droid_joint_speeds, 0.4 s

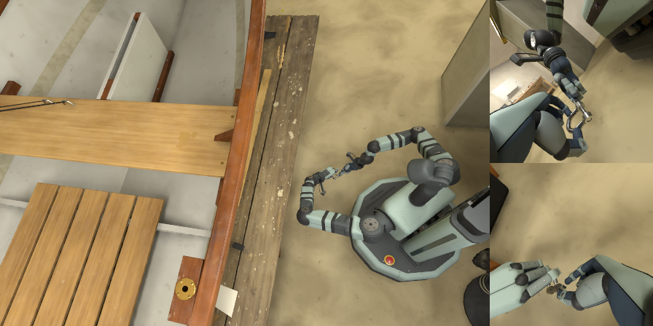R joints 58 31 100 107 53 29 39, 428 33 130, 1 90 -44, 41 -40 -82, 5, tips 13 26 105, 13 52 105, 6 36 62, -8 34 55. L joints 74 41 67 86 9 -33 -125, 457 60 112, 1 -42 -91, 1 91 -42, 13, tips 13 -21 91, 14 -57 92, 6 -37 53, -9 -36 46. Torso joints 52. Camera 6 592 1917, 43 -8 -90, -55 -81 -19

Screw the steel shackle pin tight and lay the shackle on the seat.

[-0.13, 0.19, -0.21, 0.19, -0.81, 0.33, -1.00, 1.00, 0.000, 0.015, 0.000, 0.000, -0.016, 0.000, 0.000, 0.000, 0.000, 0.000, 0.000, 0.000, 0.00, 0.00, 0.00, 0.00, 0.00, 0.00, 0.00, 1.00, 0.000, 0.000, 0.000, 0.000, 0.000, 0.000, 0.000, 0.000, 0.000, 0.000, 0.000, 0.000, 0.000]
